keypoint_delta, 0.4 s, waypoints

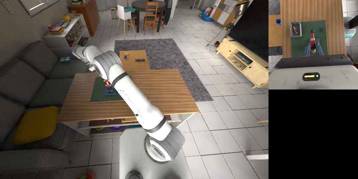R -253 552 591, 50 87 4, 8 0 -100, 16. Base. Camera 1580, 0 80 60, 100 0 0

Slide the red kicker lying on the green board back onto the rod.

R500513500501501492500501508 B500500500
